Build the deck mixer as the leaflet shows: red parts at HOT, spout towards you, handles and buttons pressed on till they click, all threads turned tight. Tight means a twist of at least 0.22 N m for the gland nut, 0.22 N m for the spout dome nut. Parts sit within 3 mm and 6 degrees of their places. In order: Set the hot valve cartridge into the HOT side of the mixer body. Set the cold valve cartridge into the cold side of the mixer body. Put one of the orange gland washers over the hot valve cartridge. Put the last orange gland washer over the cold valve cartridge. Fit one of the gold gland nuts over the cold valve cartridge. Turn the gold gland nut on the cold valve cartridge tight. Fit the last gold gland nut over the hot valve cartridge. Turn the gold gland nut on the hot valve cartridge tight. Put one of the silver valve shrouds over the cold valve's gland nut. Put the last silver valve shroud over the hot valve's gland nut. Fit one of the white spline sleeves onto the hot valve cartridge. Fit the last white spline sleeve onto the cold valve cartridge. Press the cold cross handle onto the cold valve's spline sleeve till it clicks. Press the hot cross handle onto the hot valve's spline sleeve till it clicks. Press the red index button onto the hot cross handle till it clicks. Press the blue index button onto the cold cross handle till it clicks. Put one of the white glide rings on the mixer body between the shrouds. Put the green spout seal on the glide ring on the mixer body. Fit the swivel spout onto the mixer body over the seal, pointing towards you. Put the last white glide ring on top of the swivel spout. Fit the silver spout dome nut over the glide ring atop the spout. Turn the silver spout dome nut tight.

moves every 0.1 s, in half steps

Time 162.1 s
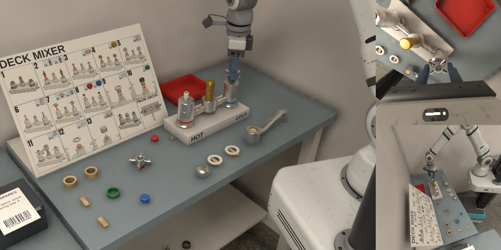C535 R542651530500600500508500600046e578534467

R503458447500512500500
R494486414500518500500
R469504400500522500500
R446506402500522500500
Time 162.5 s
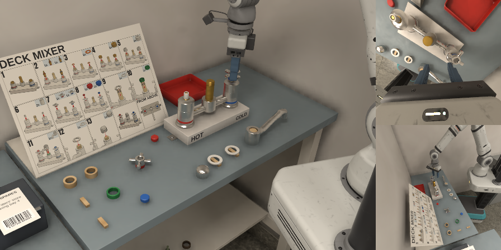C535 R540646515500600500520500598046e580527457

R430508409500522500500
R423508413500524500500
R417508418498524500500
R414510421498522500500
